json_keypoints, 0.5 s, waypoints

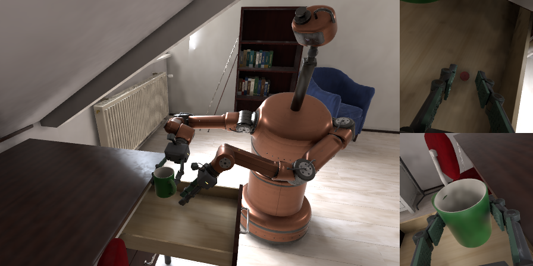R 731 -535 182, 93 -8 -35, -8 -100 0, 76. L 637 -484 38, 11 -64 -76, -99 -17 0, 40. Camera 1453 -246 742, -89 -18 -42, -20 98 1
{"right": {"points": [618.9, -524.9, 223.6, 735.1, -486.7, 181.7, 726.9, -582.4, 181.8]}, "left": {"points": [623.8, -407.1, 129.5, 607.3, -488.6, 38.0, 666.1, -478.4, 37.8]}}

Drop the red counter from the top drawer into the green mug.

{"right": {"points": [618.5, -524.8, 224.3, 734.3, -490.8, 182.5, 726.9, -578.1, 182.6]}, "left": {"points": [625.7, -417.3, 116.3, 609.2, -498.9, 24.8, 668.0, -488.7, 24.6]}}
